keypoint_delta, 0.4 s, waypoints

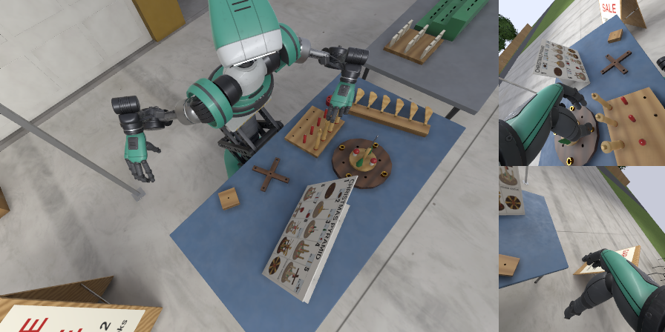R -432 669 381, 0 100 0, -5 0 -100, 96, tips 15 -12 123, 21 106 124, 4 106 125, -13 107 122, -28 104 102. L 243 766 619, 0 100 -1, 43 0 90, 36, tips 15 -21 124, 24 -72 125, 7 -73 125, -10 -41 65, -22 -39 59. Base. Camera 1744, -12 88 46, 99 13 0

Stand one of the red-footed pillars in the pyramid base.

R500500500t500500500i500500500r500500500 L490518508501500505497500497t500500500i500501500m500501500r500500500l501500499 B500500500
